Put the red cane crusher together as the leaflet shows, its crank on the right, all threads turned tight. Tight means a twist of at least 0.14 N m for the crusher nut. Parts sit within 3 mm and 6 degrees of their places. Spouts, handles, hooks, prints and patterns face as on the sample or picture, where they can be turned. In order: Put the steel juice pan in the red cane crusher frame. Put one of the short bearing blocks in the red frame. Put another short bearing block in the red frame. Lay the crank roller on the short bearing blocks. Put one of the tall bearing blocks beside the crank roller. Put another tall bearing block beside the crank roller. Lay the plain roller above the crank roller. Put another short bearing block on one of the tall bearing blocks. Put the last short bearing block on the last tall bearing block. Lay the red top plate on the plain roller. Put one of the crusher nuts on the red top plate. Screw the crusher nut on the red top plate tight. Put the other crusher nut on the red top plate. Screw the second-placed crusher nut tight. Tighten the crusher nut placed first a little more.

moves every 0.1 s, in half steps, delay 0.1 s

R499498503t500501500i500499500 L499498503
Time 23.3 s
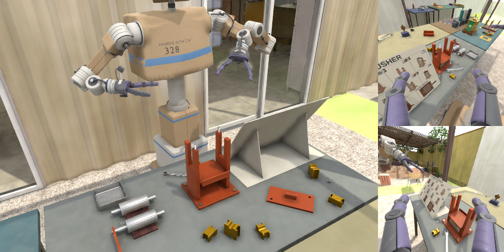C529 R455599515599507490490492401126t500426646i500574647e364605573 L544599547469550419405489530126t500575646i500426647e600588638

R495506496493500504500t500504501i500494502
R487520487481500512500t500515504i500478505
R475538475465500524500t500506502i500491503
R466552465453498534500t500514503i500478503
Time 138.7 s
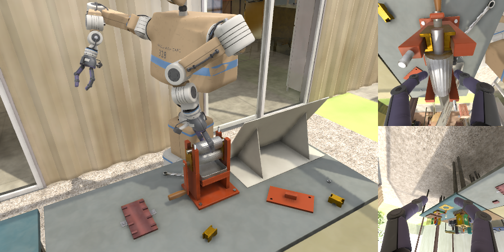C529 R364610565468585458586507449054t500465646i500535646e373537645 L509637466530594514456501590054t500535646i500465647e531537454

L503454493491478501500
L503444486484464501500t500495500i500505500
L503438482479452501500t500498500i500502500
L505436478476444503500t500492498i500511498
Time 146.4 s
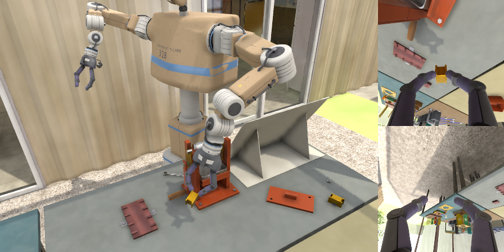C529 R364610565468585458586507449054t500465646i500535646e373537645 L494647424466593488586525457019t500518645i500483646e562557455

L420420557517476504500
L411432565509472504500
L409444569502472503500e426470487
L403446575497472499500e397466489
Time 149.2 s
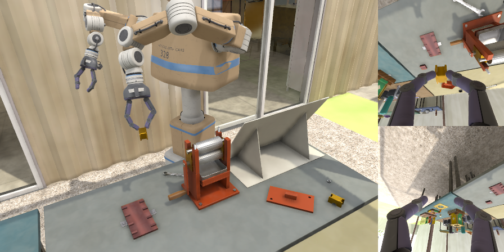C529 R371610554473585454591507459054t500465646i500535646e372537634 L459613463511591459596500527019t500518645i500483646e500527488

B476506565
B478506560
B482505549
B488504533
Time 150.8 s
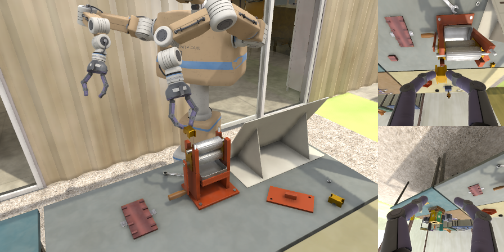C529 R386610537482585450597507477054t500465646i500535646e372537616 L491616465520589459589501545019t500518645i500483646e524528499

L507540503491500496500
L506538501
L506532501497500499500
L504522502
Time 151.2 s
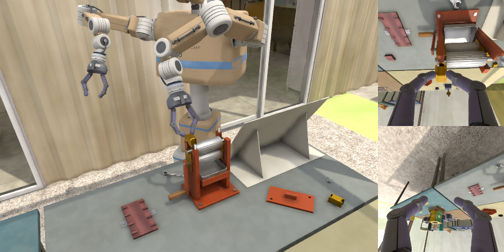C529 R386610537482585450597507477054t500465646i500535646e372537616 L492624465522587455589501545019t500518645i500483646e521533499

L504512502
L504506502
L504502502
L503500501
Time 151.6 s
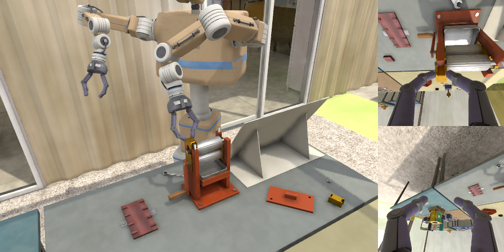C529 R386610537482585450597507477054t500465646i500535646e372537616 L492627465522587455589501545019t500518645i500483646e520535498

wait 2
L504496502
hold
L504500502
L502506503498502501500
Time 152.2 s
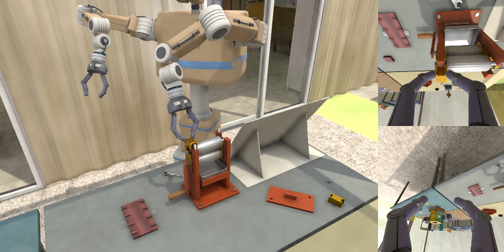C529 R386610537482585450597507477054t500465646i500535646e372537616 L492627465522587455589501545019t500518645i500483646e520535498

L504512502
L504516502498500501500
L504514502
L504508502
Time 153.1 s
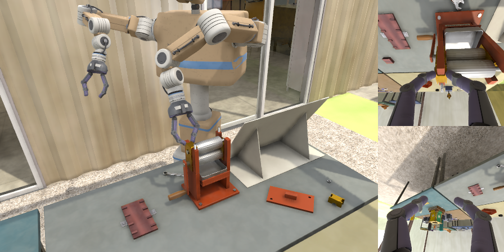C529 R386610537482585450597507477054t500465646i500535646e372537616 L492631465521586454590502544019t500518645i500483646e519538498

L504496500
hold
hold
hold
L506498501t500484494i500525489
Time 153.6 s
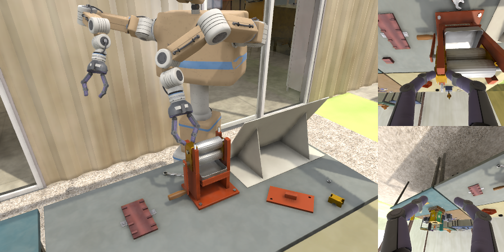C529 R386610537482585450597507477054t500465646i500535646e372537616 L492631465521586454590502544019t500518645i500483646e519538498

Lt500501500i500501500
Lt500502500i500498500
Lt500504500i500496500
hold
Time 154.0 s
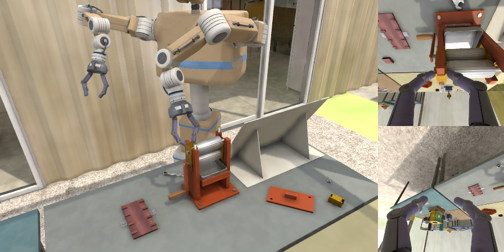C529 R386610537482585450597507477054t500465646i500535646e372537616 L492631465521586454590502544025t500521645i500480646e520538497

hold
Lt500501500i500497500
Lt500501500
L504492502t500502501
L507482503501502502500
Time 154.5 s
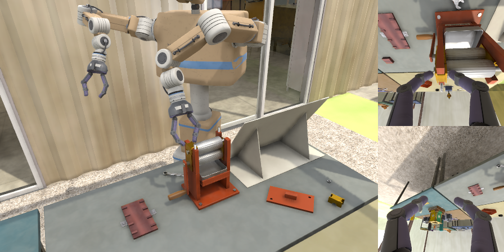C529 R386610537482585450597507477054t500465646i500535646e372537616 L492631465521586454590502544031t500524645i500476646e520538498

L517470504504508502500t500504500i500496500
L532462506509518506500t500504500
L555462508511528510500t500503500e593444463
L575466507513540513500e629444457
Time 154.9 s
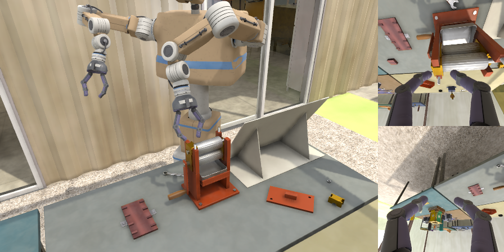C529 R386610537482585450597507477054t500465646i500535646e372537616 L498625466512589456594504533039t500528646i500473646e532529492

L593470501512550511500e657458456
L603474495505556508500e684488458
L610480488500560507500e701524471
L612484482495558503500e706548494
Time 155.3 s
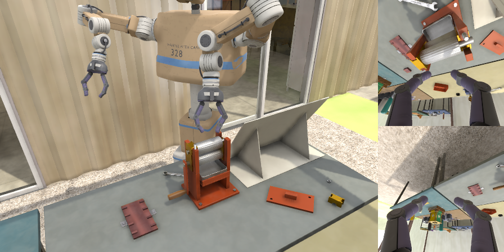C529 R387610537482585450597507477054t500465646i500535646e372537616 L517619464488591460599510494040t500528646i500472646e569526484

L608492477492558498500e696566519
L606508474490558492500e673578538
L604526470492558484500e635580546
L599542466494558475500e592568542
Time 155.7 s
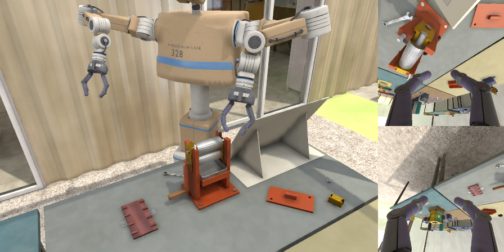C529 R387610537482585450597507477054t500465646i500535646e372538616 L538621459476590463589505454040t500528646i500472646e606541491

L600554463497560469500
L596558466496560467500
L595558474495558465500
L595560483494558464500
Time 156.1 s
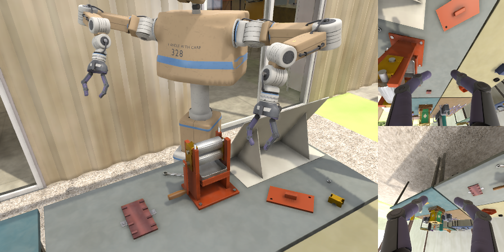C529 R387610537482585450597507477054t500465646i500535646e372537616 L559633451482594470561486422040t500528646i500472646e616550497

L595558490493558462500
L598558495493558459500e517530513
L596556499493556459500
L599560500495558458500
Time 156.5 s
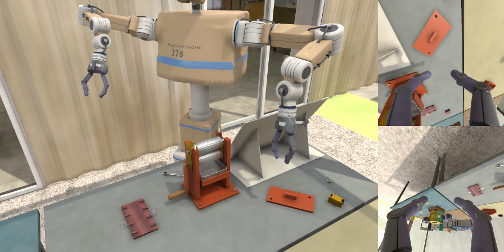C529 R387610537482585450597507477054t500465646i500535646e372538616 L580647450496596471518472406040t500528646i500472646e620556501

L594556500498558459500
L597558501501558460500
L597558501505556459500e500522504
L597558501507556458500
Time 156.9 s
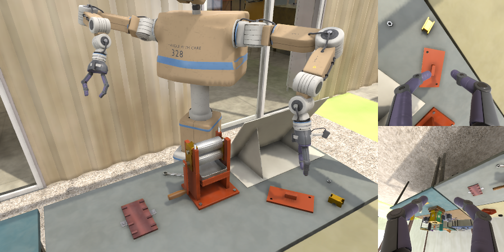C529 R387610537482585450597507477054t500465646i500535646e372538616 L601659449512595470471475408040t500528646i500472646e622560503

L593556498508556460500
L588552497508552464500
L575546500509544469500e489526493
L558534502507534474500e493524497
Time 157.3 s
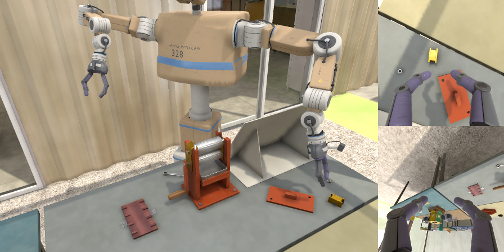C529 R387610537482585450597507477054t500465646i500535646e372538616 L620671448525592470435493424040t500528646i500472646e620564501

L535520504505522485500
hold
L501498502501502497500
hold
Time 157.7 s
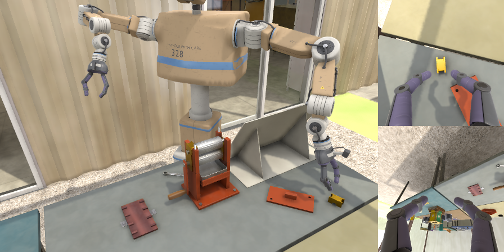C529 R387610537482585450597507477054t500465646i500535646e372538616 L624674448529591469428500431040t500528646i500472646e620566501

hold
L501516502498498501500t500497499i500504499
L502536499498496501500t500490497i500515496
L500548500500496500500t500496499i500506499
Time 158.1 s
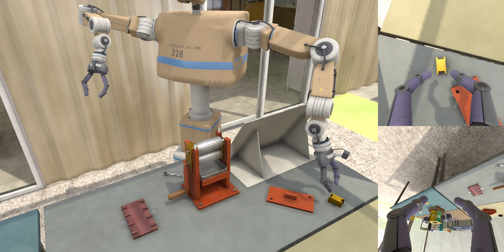C529 R387610537482585450597507477054t500465646i500535646e372538616 L625678448529591469429499430031t500524645i500477645e617569499

L500546500500496500500t500490498i500515496
L498536501t500504502i500493502
L499520503
L499508503i500490503
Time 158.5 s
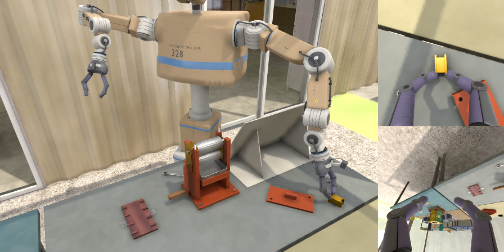C529 R387610537482585450597507477054t500465646i500535646e372538616 L625686447530591470430500429028t500523645i500479645e613574496

Li500495502
hold
Lt500495500i500505500
hold
Lt500495500i500506499
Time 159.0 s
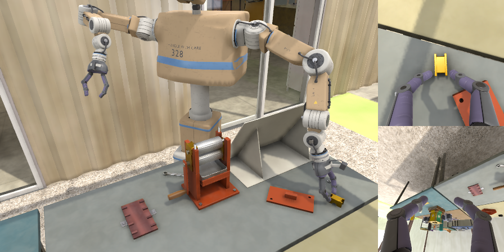C529 R387610537482585450597507477054t500465646i500535646e372538616 L625687447530591470430499429030t500523646i500477647e612575496

L499496503t500495500i500506500
Lt500495500i500505500
Lt500494498i500510497
Lt500482491i500528486
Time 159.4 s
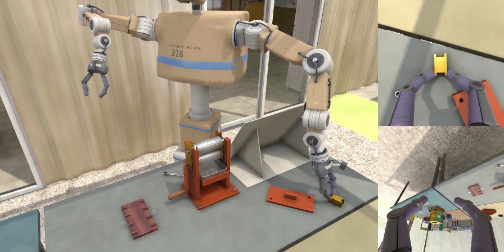C529 R387610537482585450597507477054t500465646i500535646e372538616 L625687447530591470430499429023t500519647i500480647e612575496

Lt500471484i500542474
Lt500469482i500544470
Lt500469482i500545470
Lt500469483i500545471
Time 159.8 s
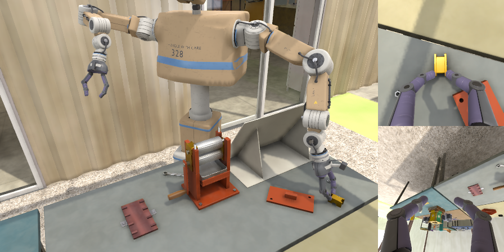C529 R387610537482585450597507477054t500465646i500535646e372538616 L625687447530591470430499429019t500517645i500482646e612575496

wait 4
L497494502
hold
hold
hold
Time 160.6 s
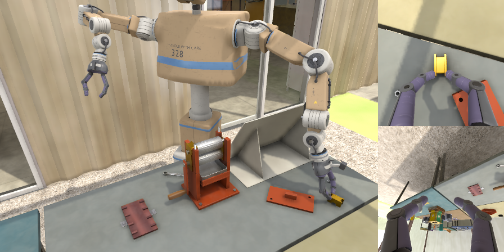C529 R387610537482585450597507477054t500465646i500535646e372538616 L624687447530591470430500429019t500517645i500482646e612575496

L498484504
L492472505500502500500
L474454504498504501500
L455438507498506504500
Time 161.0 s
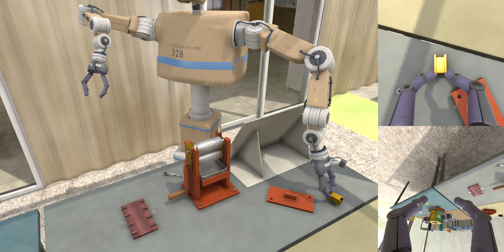C529 R387610537482585450597507477054t500465646i500535646e372538616 L622682448529591469429499430019t500517645i500482646e615571497

L430426509497506507500
L411422509496508509500
L400420510495510510500
L397420513495512510500
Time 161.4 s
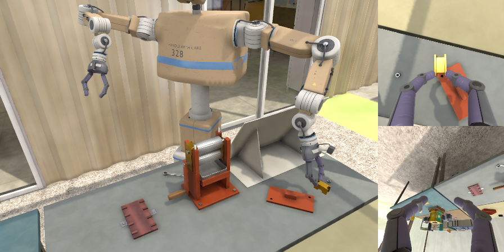C529 R387610537482585450597507477054t500465646i500535646e372538616 L605667449521591465425492434019t500517645i500482646e620564501

L397418513494512506500
L398416514495510503500e470478471
L400414518496508498500
L401410522496508490500e423464433
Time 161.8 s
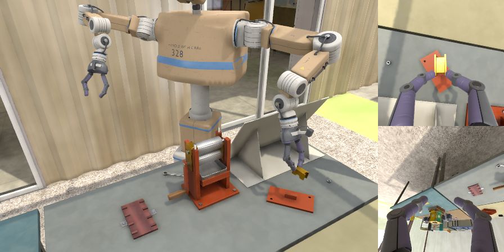C529 R387610537482585450597507477054t500465646i500535646e372537616 L584650452516590460420488441019t500517645i500482646e616560497

L400408525497506483500e381440416
L403404525497504480500e350398419
L408408527498504482500e344376447
L405410529503506489500e351372480
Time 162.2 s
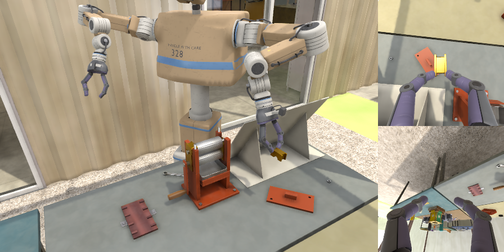C529 R387610537482585450597507477054t500465646i500535646e372537616 L563631456523587457417495445019t500517645i500482646e590542483

L403426530510506501500e394392507
L398436533515508512500e429412523
L393450541516510514500e437438520
L394466552514510510500e429464514
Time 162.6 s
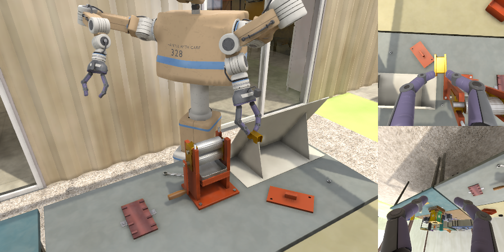C529 R387610537482585450597507477054t500465646i500535646e372537616 L543619463516591463414495450019t500517645i500482646e573523486

L399484565506508501500e400478510
L414498573500506493500e375480522
L434506565496504490500e381480532
L456506551497504492500e407488532
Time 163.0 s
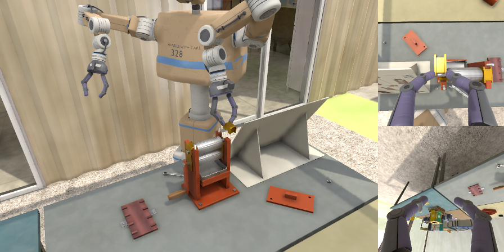C529 R386610537482585450597507477054t500465646i500535646e372537616 L524618477517591463411498454019t500517645i500482646e550518491

L482502528e452498518
L496500509499500498500e485502502
L504498500
L503496501500500500500
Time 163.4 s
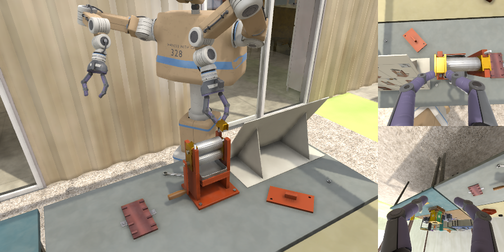C529 R387610537482585450597507477054t500465646i500535646e372537615 L522618480519590462411500455019t500517645i500482646e544518493

L501496502
L504502502497500499500
L506508501492498498500
L506518499491498496500
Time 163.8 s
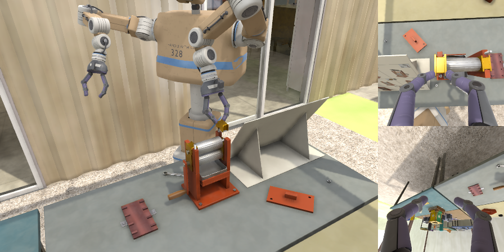C529 R386610537482585450597507477054t500465646i500535646e372537616 L522619480520589460411499454019t500517645i500482646e542519493

L504524500492498498500
L504524500t500470484i500545470
L504520502
L504516502
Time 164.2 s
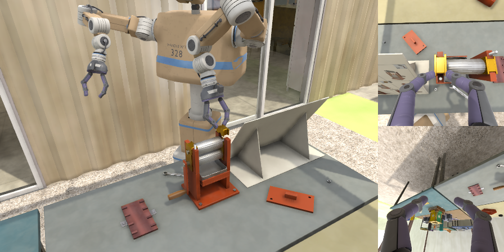C529 R386610537482585450597507477054t500465646i500535646e372537616 L522624479521588457411499454019t500517645i500482646e537523492

L504510502499500498500
L503504501
L501502502
hold
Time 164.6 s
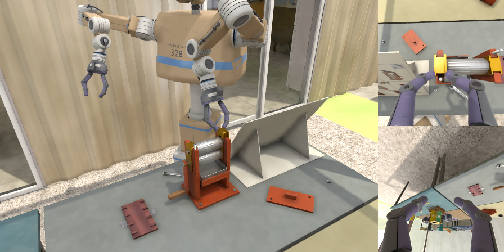C529 R386610537482585450597507477054t500465646i500535646e372537616 L522627479522587457411499454019t500517645i500482646e536525492

L504498502
hold
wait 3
L506498501
hold
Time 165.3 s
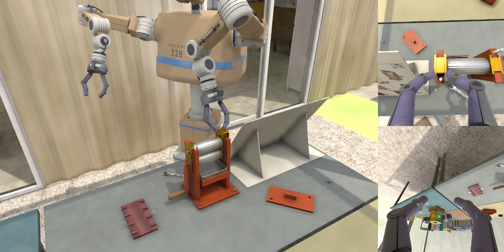C529 R386610537482585450597507477054t500465646i500535646e372537616 L522627479522587457411499454019t500517645i500482646e536525492

hold
hold
L504502502
L504508502
L503514501
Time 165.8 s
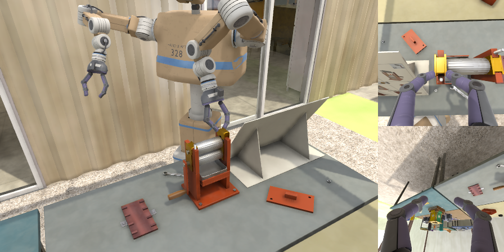C529 R386610537482585450597507477054t500465646i500535646e372537616 L522628479522587457411499454019t500517645i500482646e536526492

L503516501
L504514502
L504510502
L504504502497500499500
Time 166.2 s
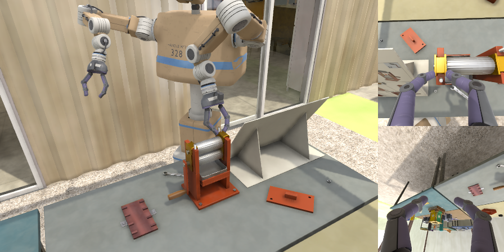C529 R386610537482585450597507477054t500465646i500535646e372537616 L522631479522587457411499454019t500517645i500482646e534529491

hold
hold
L503498501t500477489i500537479
Lt500492497i500514495
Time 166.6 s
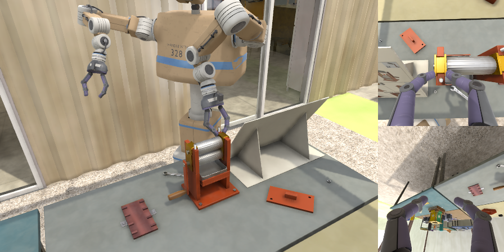C529 R386610537482585450597507477054t500465646i500535646e372537616 L522632479522587456411499454019t500517645i500482646e533530491

Lt500501500i500499500
Lt500503500i500497500
L503500501501500502500t500504500i500496500
hold
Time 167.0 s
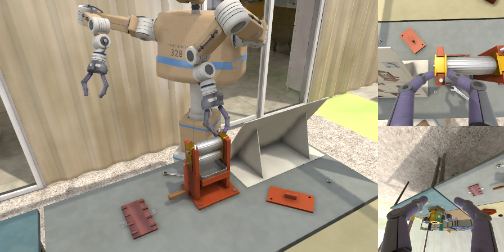C529 R386610537482585450597507477054t500465646i500535646e372537616 L522632479522587456411499454025t500520645i500478646e534530491

Lt500503500i500498500
hold
L504496500t500502500
L504488500t500502501
